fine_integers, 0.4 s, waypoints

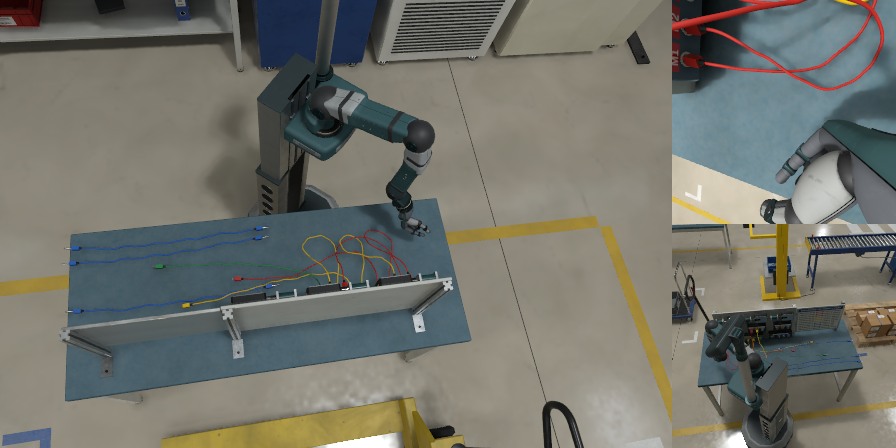R 572 -30 1020, 97 8 -23, -22 -16 -96, 11, tips 15 28 124, 15 66 126, 6 44 74. Base. Camera 462 -910 2802, -10 37 -92, 85 51 11
57227,-3012,101976,-15332,12220,-11244,1149,1471,2829,12409,1493,6574,12566,638,4383,7390,0,0,0

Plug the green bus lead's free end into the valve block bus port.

51959,-7314,108193,-17871,9514,-12088,1190,1484,2818,12412,1461,6609,12553,604,4406,7406,-4,0,-5
